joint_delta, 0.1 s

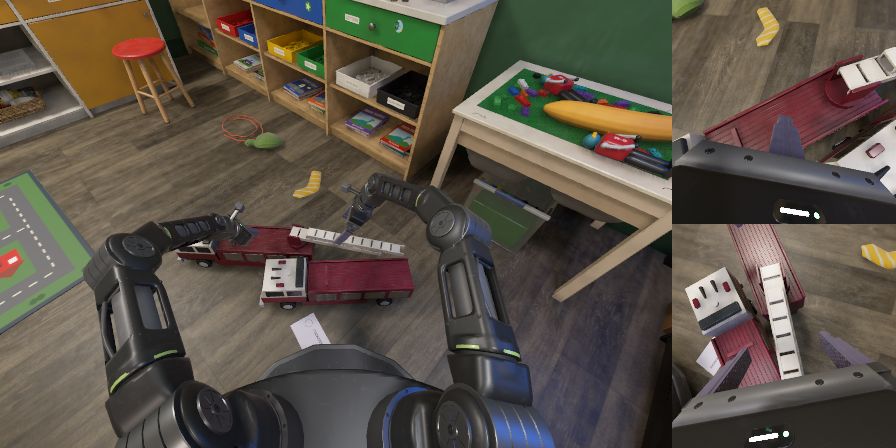R joints 7 77 17 52 -16 47 -70, 683 -32 285, 10 42 -90, 97 -24 0, 110. L joints 35 71 19 67 -17 14 -69, 713 303 226, 53 -23 -81, -65 -73 -22, 0. Torso joints 100. Camera 49 0 1102, 62 -1 -78, -1 -100 0

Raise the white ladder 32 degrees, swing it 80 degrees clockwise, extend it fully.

R502504500500500495498500 L502507504497499495497501
